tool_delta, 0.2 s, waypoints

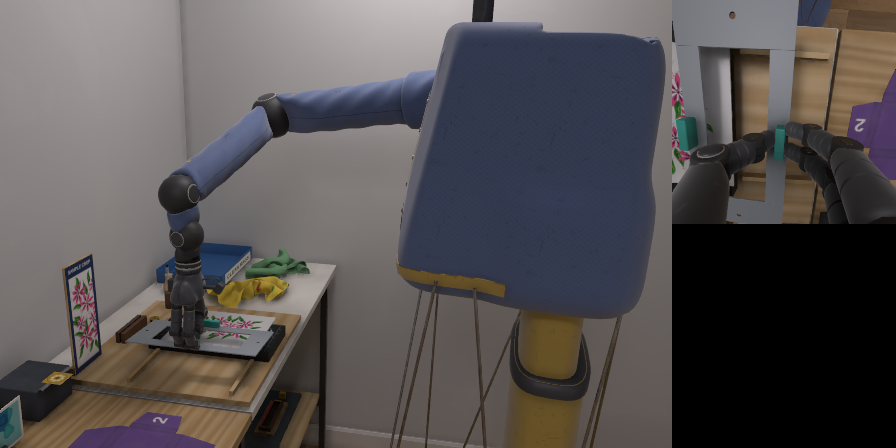R -331 668 1300, -1 100 1, -19 1 -98, 8, tips 0 -21 176, 15 9 176, -15 9 177. Base. Camera 778, 1 27 96, 100 -2 0

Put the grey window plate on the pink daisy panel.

R499450502501500500492t500528487i500481490m500480490 B500500500
